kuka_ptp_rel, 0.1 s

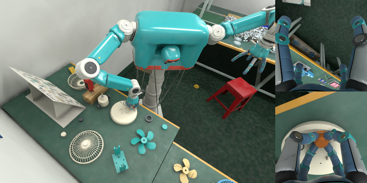R joints 70 51 -113 127 50 -59 114, 267 -222 40, 1 0 -100, 98 -20 1, 18, tips 0 -15 122, 16 0 122, 0 16 122, -15 0 122. L joints 52 115 -28 130 124 -95 3, 262 398 427, -1 0 -100, -79 61 0, 126, tips 0 73 123, 73 0 123, 0 -73 123, -73 0 123. Torso joints 549. Base. Camera 815 -292 901, -62 11 -78, 8 99 8

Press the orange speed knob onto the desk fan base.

R: PTP_REL {A1 -0.07, A2 -0.06, A3 0.00, A4 -0.13, A5 -0.02, A6 0.05, A7 -0.05}
R: GRIP(4.5)
R: SET_thumb({thumb_x 0.0, thumb_y -9.6, thumb_z 5.0})
R: SET_index({index_x 13.5, index_y 0.0, index_z 8.5})
R: SET_middle({middle_x 0.0, middle_y 14.1, middle_z 8.6})
R: SET_ring({ring_x -14.1, ring_y 0.0, ring_z 8.5})
L: PTP_REL {A1 0.00, A2 -0.06, A3 0.03, A4 -0.01, A5 -0.02, A6 -0.04, A7 0.05}
